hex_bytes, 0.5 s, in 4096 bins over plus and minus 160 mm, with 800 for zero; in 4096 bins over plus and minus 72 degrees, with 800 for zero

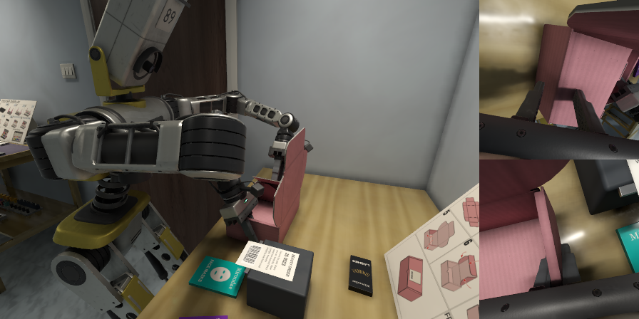R 39 414 526, 41 89 -20, -44 1 -90, 9. L 125 345 744, -24 84 -49, -37 -55 -75, 44. Base. Camera 436, 0 34 94, 100 1 0

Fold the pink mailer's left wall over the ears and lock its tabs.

7FF806800800800800F618038348AD92F80A7FD988800800800
